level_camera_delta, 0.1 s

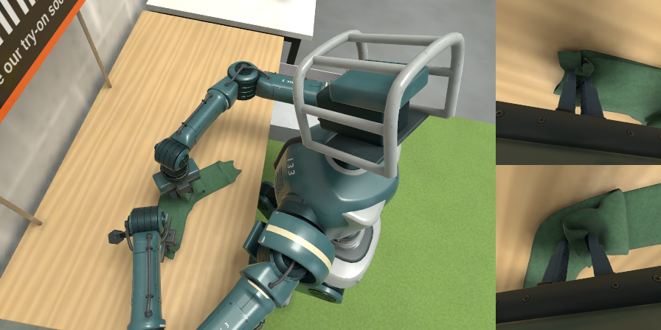R -115 822 348, 0 100 -1, 86 0 52, 29. L -147 834 196, 1 100 0, 7 0 100, 8. Base. Camera 1002, 8 88 48, 100 -9 0

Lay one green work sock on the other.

R505472512500504500506 L500503500500500500498 B500500500
